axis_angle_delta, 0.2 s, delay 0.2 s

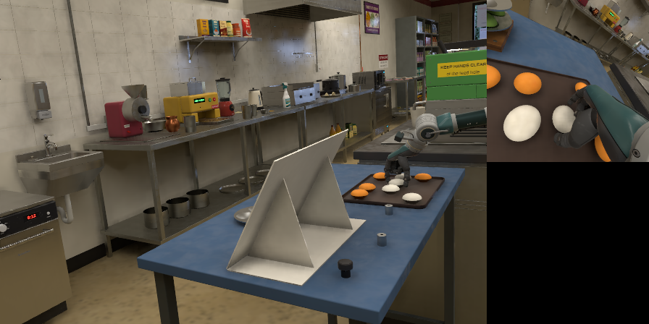R 473 -497 26, 5 7 -100, 86 -51 0, 44, tips 15 6 124, 15 87 126, 6 43 74, -10 40 66, -21 39 60. Base. Camera 63 1018 440, 56 -80 -20, -83 -55 -9

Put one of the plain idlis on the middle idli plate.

position: -0.1 0.0 -0.3; rotation: -0.43 -0.85 -0.31 0.1; gripper: 4.2; thumb: 0.0 0.2 0.0; index: 0.0 -0.2 0.0; middle: 0.0 0.0 0.0; ring: 0.0 0.0 0.0; little: 0.0 0.0 0.0
